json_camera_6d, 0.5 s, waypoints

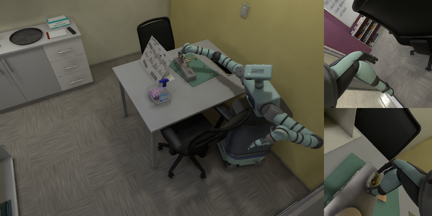R 188 -507 2235, -2 66 75, -38 -70 61, 31, tips 13 10 105, 13 70 106, 5 37 55. L 623 267 1464, -2 66 75, 99 -10 12, 81, tips 13 10 103, 18 -89 104, 3 -89 105. Base. Camera 1440, 2 -66 -75
{"right": {"position": [0.188, -0.507, 2.235], "rotation": [-0.926, 0.274, -0.260, -0.378, -0.700, 0.606], "gripper": 0.031, "thumb": [0.013, 0.010, 0.105], "index": [0.013, 0.070, 0.106], "middle": [0.005, 0.037, 0.055]}, "left": {"position": [0.623, 0.267, 1.464], "rotation": [-0.159, -0.744, 0.649, 0.987, -0.103, 0.123], "gripper": 0.081, "thumb": [0.013, 0.010, 0.103], "index": [0.018, -0.089, 0.104], "middle": [0.003, -0.089, 0.105]}, "base": [0.000, 0.000, 0.000]}

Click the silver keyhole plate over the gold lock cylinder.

{"right": {"position": [0.188, -0.503, 2.240], "rotation": [-0.926, 0.274, -0.260, -0.377, -0.700, 0.606], "gripper": 0.016, "thumb": [0.013, 0.017, 0.105], "index": [0.013, 0.063, 0.105], "middle": [0.005, 0.037, 0.055]}, "left": {"position": [0.623, 0.267, 1.464], "rotation": [-0.158, -0.744, 0.649, 0.987, -0.103, 0.122], "gripper": 0.081, "thumb": [0.013, 0.010, 0.103], "index": [0.018, -0.089, 0.104], "middle": [0.003, -0.089, 0.105]}, "base": [0.000, 0.000, 0.000]}
